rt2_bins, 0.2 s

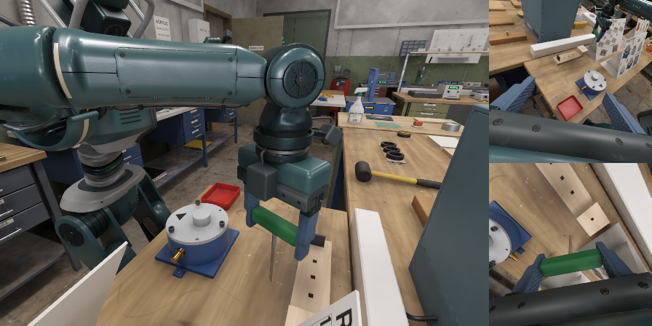R 537 -363 220, -1 0 -100, 80 -61 0, 79. L 348 193 395, 45 -74 -50, -83 -56 8, 110. Base. Camera 534 -627 443, -14 90 -40, 99 16 0

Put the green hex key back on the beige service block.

0 148 117 116 128 127 51 93 128 128 128 128 128 128 0 128 128 128
